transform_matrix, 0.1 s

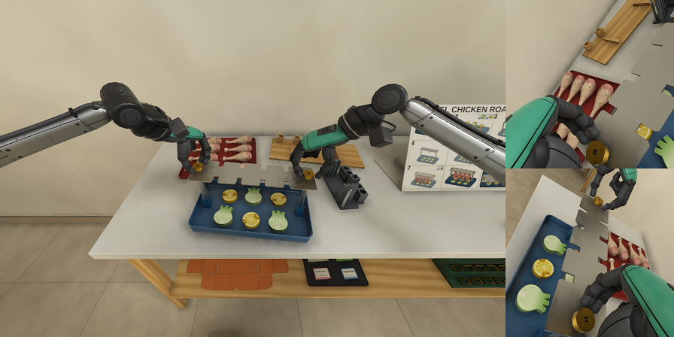R 487 -146 184, -1 -1 -100, 34 94 -1, 31, tips 15 24 124, 24 71 125, 6 70 125, -10 40 61, -21 39 56. L 518 153 186, 0 -1 -100, -87 49 0, 33, tips 15 -23 124, 24 -71 126, 6 -71 125, -10 -40 63, -21 -39 57. Base. Head 0 34. Camera 136 0 499, 76 0 -65, 0 -100 0
right matrix: -0.939 0.344 -0.008 0.487 0.344 0.939 -0.007 -0.146 0.005 -0.010 -1.000 0.184; gripper: 0.031; thumb: 0.015 0.024 0.124; index: 0.024 0.071 0.125; middle: 0.006 0.070 0.125; ring: -0.010 0.040 0.061; little: -0.021 0.039 0.056
left matrix: -0.488 -0.873 -0.004 0.518 -0.873 0.488 -0.006 0.153 0.007 0.001 -1.000 0.186; gripper: 0.033; thumb: 0.015 -0.023 0.124; index: 0.024 -0.071 0.126; middle: 0.006 -0.071 0.125; ring: -0.010 -0.040 0.063; little: -0.021 -0.039 0.057
base: 0.000 0.000 0.000
head: 0.002 0.601

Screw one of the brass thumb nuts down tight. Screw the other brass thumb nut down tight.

right matrix: -0.991 -0.134 -0.005 0.487 -0.134 0.991 -0.003 -0.146 0.005 -0.002 -1.000 0.184; gripper: 0.022; thumb: 0.015 0.028 0.125; index: 0.023 0.065 0.125; middle: 0.006 0.066 0.125; ring: -0.010 0.041 0.066; little: -0.021 0.039 0.059
left matrix: -0.029 -1.000 -0.004 0.519 -1.000 0.029 0.001 0.152 -0.001 0.004 -1.000 0.185; gripper: 0.022; thumb: 0.015 -0.029 0.124; index: 0.024 -0.065 0.126; middle: 0.006 -0.067 0.125; ring: -0.010 -0.040 0.066; little: -0.021 -0.039 0.060
head: -0.001 0.601
